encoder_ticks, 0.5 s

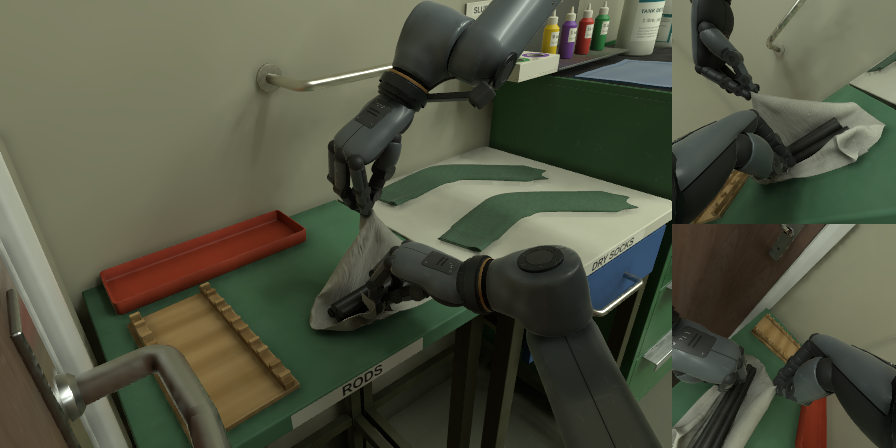R joints 109 44 -113 114 79 -18 18, 510 84 152, 16 -2 -99, 16 99 0, 0, tips 15 43 123, 24 50 125, 6 48 125, -13 48 121. L joints -10 25 -51 113 -62 -62 83, 462 89 27, 55 10 -83, -81 -14 -56, 0, tips 13 -48 122, 23 -43 122, 6 -55 127, -13 -48 121. Torso joints 625. Camera 125 480 425, 66 -58 -48, -69 -72 -7
3291,2552,766,3350,2948,1843,2249,0,15,43,123,24,50,125,6,48,125,-13,48,121,1937,2334,1466,3332,1339,1339,2992,0,13,-48,122,23,-43,122,6,-55,127,-13,-48,121,625

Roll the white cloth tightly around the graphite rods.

3278,2522,783,3266,3111,1835,2081,0,23,77,104,22,27,113,6,37,119,-13,47,121,1941,2365,1474,3403,1373,1340,2941,0,22,-78,104,22,-28,114,6,-38,118,-13,-48,121,626
